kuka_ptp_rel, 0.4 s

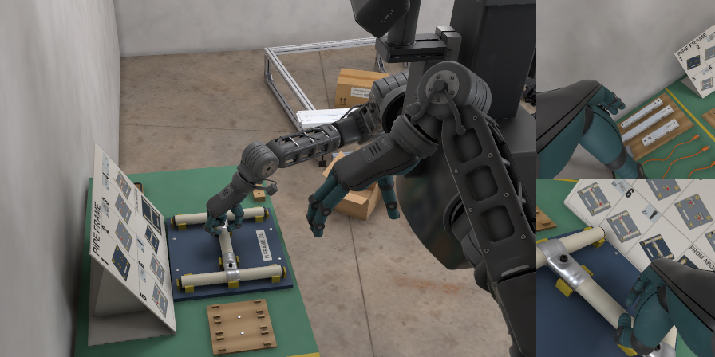R joints -18 49 -3 124 35 -58 16, 426 -319 805, 0 -1 -100, 97 23 -1, 5, tips 17 32 106, 18 62 108, 6 43 74, -10 40 66. L joints 120 72 -56 135 108 -110 66, 293 246 1296, 0 0 -100, -100 0 0, 96, tips 15 12 123, 21 -106 124, 4 -106 125, -13 -107 122. Torso joints 339. Base. Camera 544 908 1848, -15 -80 -58, -99 17 2

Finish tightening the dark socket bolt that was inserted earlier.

R: PTP_REL {A1 -1.23, A2 12.12, A3 2.12, A4 -10.35, A5 33.00, A6 8.92, A7 -36.21}
R: GRIP(5.3)
L: PTP_REL {A1 -0.07, A2 0.20, A3 0.01, A4 0.15, A5 0.01, A6 0.06, A7 -0.08}
SET_torso({t1 0.9})
